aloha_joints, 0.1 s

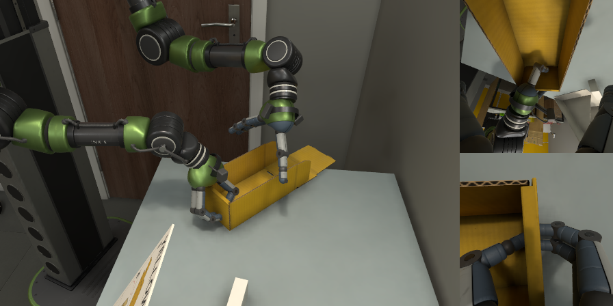R joints -26 -1 90 5 -46 127, 536 -61 836, 40 -30 -87, -43 -90 11, 4, tips 0 -17 128, 12 5 130, -12 4 130. L joints -4 19 81 41 -78 159, 574 59 944, -30 -38 -88, 81 -59 -3, 126, tips 0 103 127, 12 -102 129, -12 -102 129. Torso joints 718. Base. Camera 817 -578 1476, -35 72 -61, 91 43 -1
[-0.073, 0.337, 1.414, 0.714, -1.359, 2.769, 1.00, 0.000, 0.103, 0.127, 0.012, -0.102, 0.129, -0.012, -0.102, 0.129, -0.453, -0.018, 1.564, 0.084, -0.807, 2.218, 0.04, 0.000, -0.017, 0.128, 0.012, 0.005, 0.130, -0.012, 0.004, 0.130, 0.718, 0.000, 0.000, 0.000]

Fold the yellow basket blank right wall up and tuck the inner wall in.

[-0.073, 0.340, 1.407, 0.716, -1.358, 2.767, 1.00, 0.000, 0.103, 0.128, 0.012, -0.102, 0.128, -0.012, -0.102, 0.129, -0.399, -0.009, 1.544, 0.216, -0.817, 1.998, 0.00, 0.000, -0.011, 0.125, 0.012, -0.001, 0.127, -0.012, -0.001, 0.127, 0.718, 0.000, 0.000, 0.000]
